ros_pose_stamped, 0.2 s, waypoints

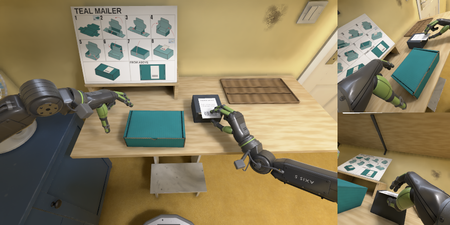R 491 -181 942, 70 60 -40, 49 1 87, 24, tips 15 27 124, 23 66 126, 6 67 125, -10 40 66, -22 39 59. L 438 173 1008, 5 -21 -98, -87 48 -15, 96, tips 15 13 123, 24 -105 124, 6 -107 125, -10 -40 66, -22 -40 59. Base. Head 0 49. Camera 101 0 1410, 66 0 -75, 0 -100 0
right_pose: {position: {x: 0.4909, y: -0.1812, z: 0.9419}, orientation: {x: 0.465, y: 0.695, z: 0.528, w: 0.148}}
right_gripper: {position: 0.0239}
right_thumb: {thumb_x: 0.0149, thumb_y: 0.0275, thumb_z: 0.1244}
right_index: {index_x: 0.0232, index_y: 0.0662, index_z: 0.1256}
right_middle: {middle_x: 0.0063, middle_y: 0.0665, middle_z: 0.1254}
right_ring: {ring_x: -0.0099, ring_y: 0.0398, ring_z: 0.0660}
right_little: {little_x: -0.0216, little_y: 0.0391, little_z: 0.0594}
left_pose: {position: {x: 0.4378, y: 0.1729, z: 1.0077}, orientation: {x: 0.500, y: -0.859, z: 0.105, w: 0.032}}
left_gripper: {position: 0.0960}
left_thumb: {thumb_x: 0.0152, thumb_y: 0.0126, thumb_z: 0.1229}
left_index: {index_x: 0.0239, index_y: -0.1054, index_z: 0.1243}
left_middle: {middle_x: 0.0065, middle_y: -0.1066, middle_z: 0.1255}
left_ring: {ring_x: -0.0102, ring_y: -0.0401, ring_z: 0.0657}
left_little: {little_x: -0.0218, little_y: -0.0396, little_z: 0.0592}
base: {forward: 0.0000, left: 0.0000, turn_left: 0.000}
head: {pan: 0.000, tilt: 0.849}

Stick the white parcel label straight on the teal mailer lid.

right_pose: {position: {x: 0.4924, y: -0.1812, z: 0.9421}, orientation: {x: 0.465, y: 0.695, z: 0.528, w: 0.148}}
right_gripper: {position: 0.0242}
right_thumb: {thumb_x: 0.0149, thumb_y: 0.0269, thumb_z: 0.1248}
right_index: {index_x: 0.0234, index_y: 0.0655, index_z: 0.1253}
right_middle: {middle_x: 0.0063, middle_y: 0.0666, middle_z: 0.1256}
right_ring: {ring_x: -0.0099, ring_y: 0.0398, ring_z: 0.0665}
right_little: {little_x: -0.0214, little_y: 0.0394, little_z: 0.0594}
left_pose: {position: {x: 0.4376, y: 0.1728, z: 1.0078}, orientation: {x: 0.500, y: -0.859, z: 0.105, w: 0.032}}
left_thumb: {thumb_x: 0.0153, thumb_y: 0.0127, thumb_z: 0.1231}
left_index: {index_x: 0.0238, index_y: -0.1050, index_z: 0.1246}
left_middle: {middle_x: 0.0065, middle_y: -0.1068, middle_z: 0.1255}
left_ring: {ring_x: -0.0102, ring_y: -0.0400, ring_z: 0.0656}
left_little: {little_x: -0.0216, little_y: -0.0396, little_z: 0.0593}
